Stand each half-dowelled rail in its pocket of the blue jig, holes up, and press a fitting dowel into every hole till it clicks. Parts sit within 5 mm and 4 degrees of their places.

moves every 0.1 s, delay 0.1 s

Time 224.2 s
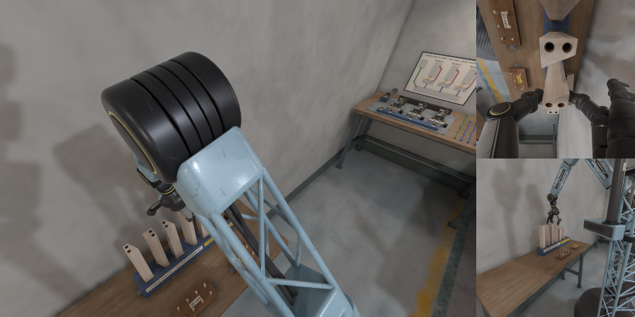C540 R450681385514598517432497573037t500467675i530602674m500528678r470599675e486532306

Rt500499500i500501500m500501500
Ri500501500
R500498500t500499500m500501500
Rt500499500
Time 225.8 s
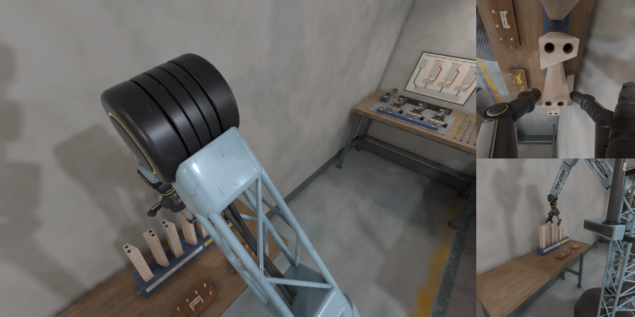C540 R450682386514598517432496573054t500460676i530621660m500538678r470624658e485532307

R500488500
R501479500i500505496
R501472500
R502471501t500499500i500503497m500501500
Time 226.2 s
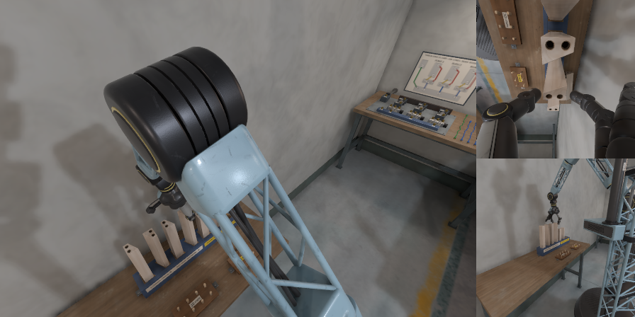C540 R450675386513598518432496573054t500460676i530624657m500538678r470624657e489529304

R506480503501503501500t500497500m500503500
R514493507502508503500
R527505515504515507500
R537511525506521510500
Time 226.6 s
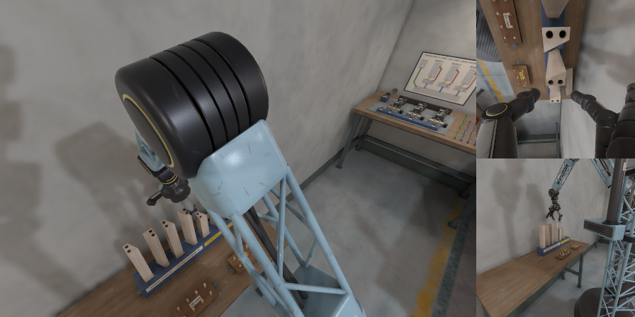C540 R454670388512598519438493578058t500459676i530625656m500540678r470625657e493526303

R544515535507526512500
R544517541507529513500
R543520546507530514500
R540521548506529515500
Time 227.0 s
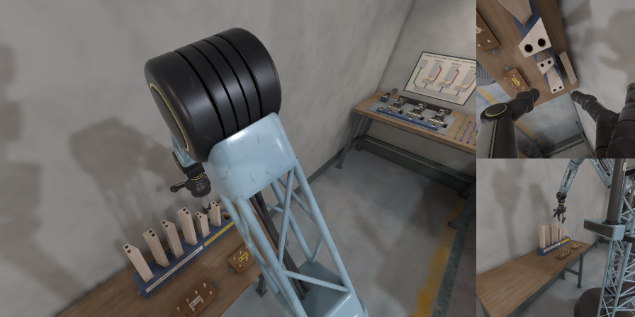C540 R473677405502597526479475595059t500458676i530625656m500540678r470625657e498527312

R535523546505527515500
R529524543504526514500
R523527539504524513500
R519530536503523513500e517520542
